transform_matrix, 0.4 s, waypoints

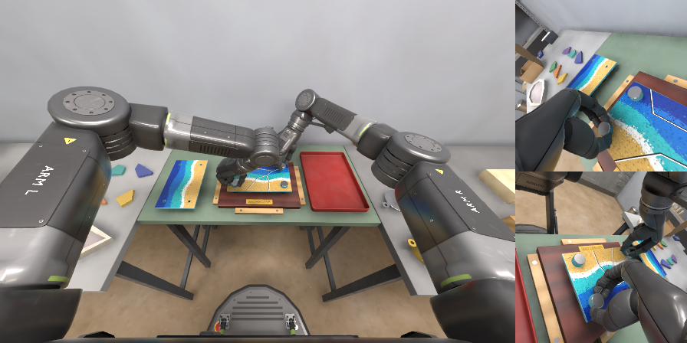R 532 -91 68, 0 0 -100, -61 79 0, 19, tips 15 28 124, 24 62 125, 6 63 125, -10 43 56, -22 42 51. L 450 79 68, 1 0 -100, -34 -94 0, 18, tips 14 -29 124, 24 -62 126, 5 -62 125, -10 -43 56, -22 -42 51. Base. Head 0 46. Camera 91 0 526, 66 0 -75, 0 -100 0
right matrix: -0.789 -0.614 0.000 0.532 -0.614 0.789 -0.002 -0.091 0.001 -0.002 -1.000 0.068; gripper: 0.019; thumb: 0.015 0.028 0.124; index: 0.024 0.062 0.125; middle: 0.006 0.063 0.125; ring: -0.010 0.043 0.056; little: -0.022 0.042 0.051
left matrix: 0.941 -0.340 0.008 0.450 -0.340 -0.941 0.000 0.079 0.007 -0.003 -1.000 0.068; gripper: 0.018; thumb: 0.014 -0.029 0.124; index: 0.024 -0.062 0.126; middle: 0.005 -0.062 0.125; ring: -0.010 -0.043 0.056; little: -0.022 -0.042 0.051
base: 0.000 0.000 0.000
head: 0.000 0.806

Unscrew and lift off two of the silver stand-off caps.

right matrix: -1.000 0.009 -0.007 0.533 0.009 1.000 -0.003 -0.093 0.007 -0.003 -1.000 0.068; gripper: 0.027; thumb: 0.015 0.023 0.124; index: 0.024 0.068 0.125; middle: 0.006 0.068 0.125; ring: -0.010 0.044 0.056; little: -0.021 0.042 0.051
left matrix: 0.527 -0.850 0.003 0.452 -0.850 -0.527 0.006 0.077 -0.004 -0.005 -1.000 0.068; gripper: 0.026; thumb: 0.014 -0.024 0.124; index: 0.024 -0.067 0.126; middle: 0.005 -0.067 0.125; ring: -0.011 -0.043 0.056
